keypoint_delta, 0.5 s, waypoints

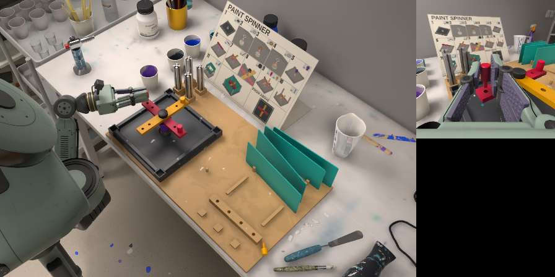R -225 1037 977, 97 0 23, 23 1 -97, 16. Camera 1195, -1 80 61, 100 1 0

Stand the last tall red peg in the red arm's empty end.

R500511500501501493498501508
